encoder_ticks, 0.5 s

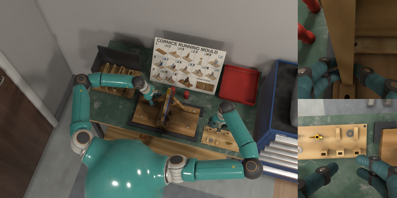R joints 80 108 -53 119 106 -85 -56, 397 -393 152, 0 0 -100, -2 100 0, 28, tips 0 -23 145, 12 22 147, -12 22 147. L joints 105 50 -81 103 -88 56 -107, 499 -23 68, 8 -43 -90, -100 1 -10, 12, tips 0 15 144, 12 -15 146, -12 -14 146. Torso joints 414. Base. Camera -265 -246 1718, 41 15 -90, 28 -96 -3
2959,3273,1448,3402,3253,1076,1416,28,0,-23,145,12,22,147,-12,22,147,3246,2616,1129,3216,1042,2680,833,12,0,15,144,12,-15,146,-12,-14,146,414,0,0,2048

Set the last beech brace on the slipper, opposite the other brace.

2959,3273,1448,3402,3253,1076,1416,28,0,-23,145,12,22,147,-12,22,147,3243,2615,1127,3215,1037,2677,834,0,0,-6,135,12,3,138,-12,4,138,414,0,0,2048
